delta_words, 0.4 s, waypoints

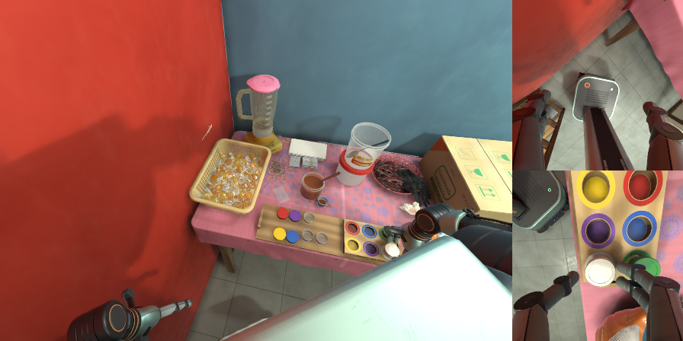R 475 791 276, 0 100 0, 22 0 98, 53, tips 0 -35 145, 12 35 146, -12 34 146. L -250 732 63, 15 98 12, 83 -19 52, 126, tips 0 75 145, 12 -74 147, -12 -74 147. Base. Camera 863, 0 79 62, 100 0 0

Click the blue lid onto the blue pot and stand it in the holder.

R left 80 up 16 away 16 tipaway 0 open 8t500496500i500504500m500504500 L right 0 tipaway 0 B500500500
